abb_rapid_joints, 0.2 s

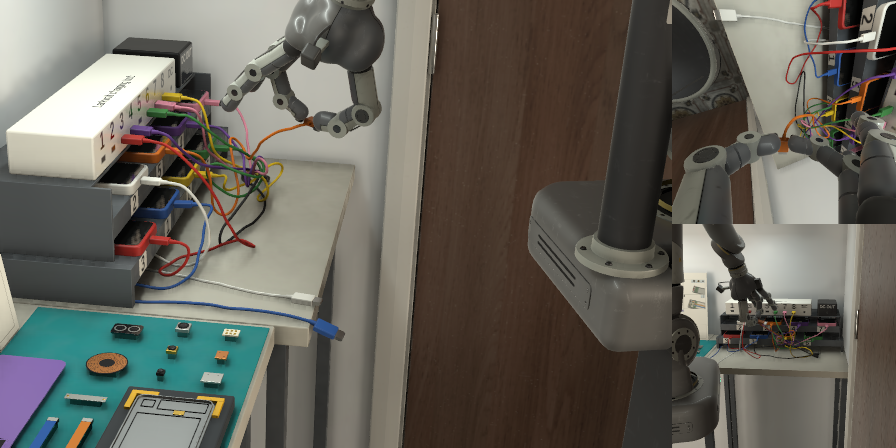R joints -48 2 21 124 -33 46 12, 293 416 1020, 31 18 -94, 47 83 31, 8, tips 0 -16 158, 30 96 176, 0 15 161, -30 96 176. Torso joints 708. Base. Camera -944 607 1415, 90 -17 -39, -17 -99 4
MoveAbsJ [-47.8,2.4,20.6,123.8,-33.4,45.6,12.4], vmax, fine, tool0;
g_MoveTo 8.0;
Set_thumb [0.0,-16.3,158.5];
Set_index [30.3,95.9,176.0];
Set_middle [0.0,14.9,160.8];
Set_ring [-30.3,96.2,175.9];
Set_torso [707.7];
Set_base [0.0,0.0,0.0];

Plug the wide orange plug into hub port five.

MoveAbsJ [-45.8,2.4,20.4,123.4,-27.1,42.5,-3.1], vmax, fine, tool0;
g_MoveTo 0.0;
Set_thumb [0.0,-1.4,148.4];
Set_index [30.3,95.0,176.1];
Set_middle [0.0,-8.6,146.1];
Set_ring [-30.3,94.2,175.9];
